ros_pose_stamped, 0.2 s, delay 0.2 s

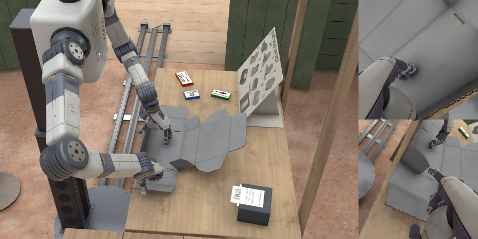R 303 -277 874, -1 -8 -100, 20 98 -8, 59, tips 16 20 106, 27 143 97, 6 44 75, -10 40 66, -21 39 60. L 292 22 838, -38 3 -93, -92 6 38, 96, tips 15 10 123, 21 -106 124, 4 -104 125, -12 -107 122, -28 -104 102. Base. Camera 484 -1335 2134, -5 75 -66, 100 6 0
right_pose: {position: {x: 0.3033, y: -0.2765, z: 0.8742}, orientation: {x: -0.098, y: -0.994, z: 0.040, w: 0.002}}
right_gripper: {position: 0.0590}
right_thumb: {thumb_x: 0.0163, thumb_y: 0.0196, thumb_z: 0.1065}
right_index: {index_x: 0.0266, index_y: 0.1434, index_z: 0.0973}
right_middle: {middle_x: 0.0058, middle_y: 0.0439, middle_z: 0.0747}
right_ring: {ring_x: -0.0097, ring_y: 0.0401, ring_z: 0.0659}
right_little: {little_x: -0.0214, little_y: 0.0393, little_z: 0.0599}
left_pose: {position: {x: 0.2919, y: 0.0216, z: 0.8379}, orientation: {x: 0.669, y: -0.718, z: -0.143, w: 0.131}}
left_gripper: {position: 0.0960}
left_thumb: {thumb_x: 0.0155, thumb_y: 0.0102, thumb_z: 0.1228}
left_index: {index_x: 0.0209, index_y: -0.1058, index_z: 0.1241}
left_middle: {middle_x: 0.0041, middle_y: -0.1041, middle_z: 0.1247}
left_ring: {ring_x: -0.0123, ring_y: -0.1070, ring_z: 0.1218}
left_little: {little_x: -0.0281, little_y: -0.1044, little_z: 0.1022}
base: {forward: 0.0000, left: 0.0000, turn_left: 0.000}

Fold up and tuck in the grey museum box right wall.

right_pose: {position: {x: 0.3078, y: -0.3801, z: 0.8697}, orientation: {x: -0.118, y: -0.986, z: 0.117, w: 0.013}}
right_gripper: {position: 0.0591}
right_thumb: {thumb_x: 0.0161, thumb_y: 0.0188, thumb_z: 0.1066}
right_index: {index_x: 0.0261, index_y: 0.1435, index_z: 0.0972}
right_middle: {middle_x: 0.0058, middle_y: 0.0439, middle_z: 0.0748}
right_ring: {ring_x: -0.0098, ring_y: 0.0396, ring_z: 0.0660}
right_little: {little_x: -0.0208, little_y: 0.0393, little_z: 0.0604}
left_pose: {position: {x: 0.2914, y: 0.0230, z: 0.8259}, orientation: {x: 0.661, y: -0.717, z: -0.160, w: 0.149}}
left_thumb: {thumb_x: 0.0160, thumb_y: 0.0082, thumb_z: 0.1226}
left_index: {index_x: 0.0209, index_y: -0.1063, index_z: 0.1240}
left_middle: {middle_x: 0.0082, middle_y: -0.1286, middle_z: 0.1192}
left_ring: {ring_x: -0.0126, ring_y: -0.1074, ring_z: 0.1213}
left_little: {little_x: -0.0280, little_y: -0.1046, little_z: 0.1025}
base: {forward: 0.0000, left: 0.0001, turn_left: 0.000}
